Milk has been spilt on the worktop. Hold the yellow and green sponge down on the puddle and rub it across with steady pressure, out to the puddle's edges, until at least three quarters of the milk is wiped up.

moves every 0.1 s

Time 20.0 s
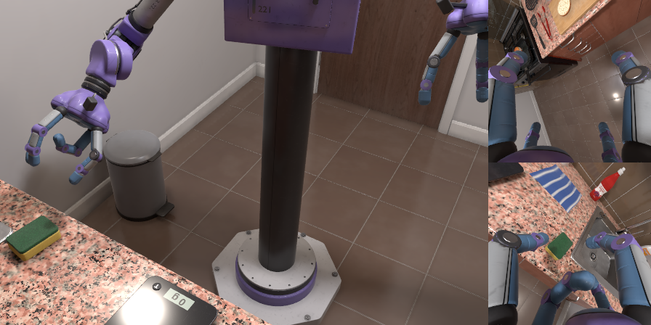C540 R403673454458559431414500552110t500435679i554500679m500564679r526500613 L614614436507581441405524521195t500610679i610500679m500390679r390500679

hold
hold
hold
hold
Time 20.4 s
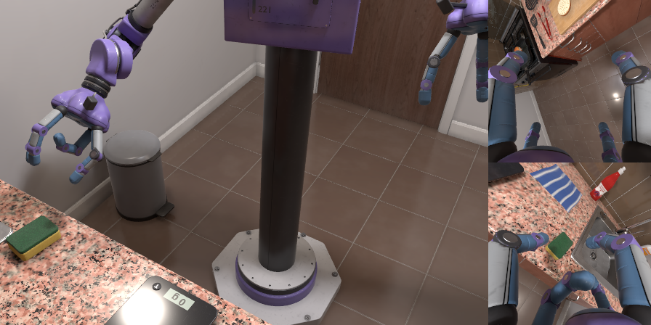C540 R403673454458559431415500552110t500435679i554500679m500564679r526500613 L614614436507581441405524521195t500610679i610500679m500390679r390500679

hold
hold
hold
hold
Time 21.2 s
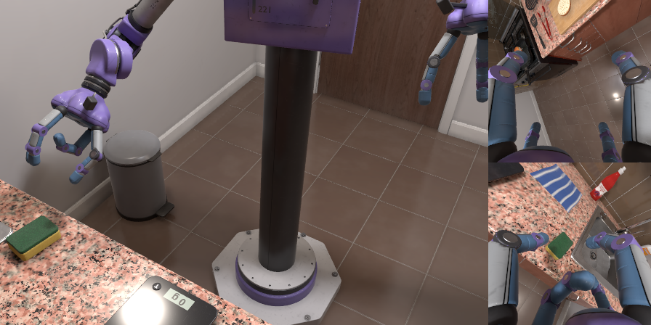C540 R403673454458559431415500552110t500435679i554500679m500564679r526500613 L614614436507581441405524521195t500610679i610500679m500390679r390500679

hold
hold
hold
hold
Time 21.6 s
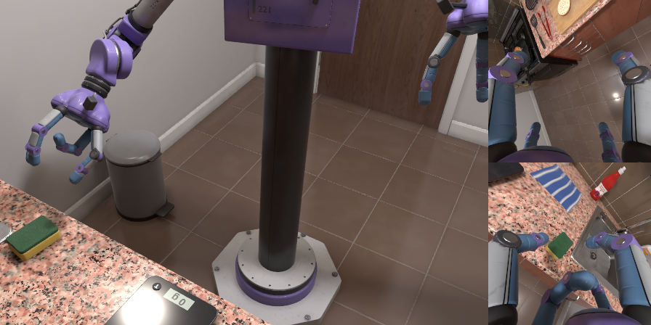C540 R403673454458559431415500552110t500435679i554500679m500564679r526500613 L614614436507581441405524521195t500610679i610500679m500390679r390500679

done
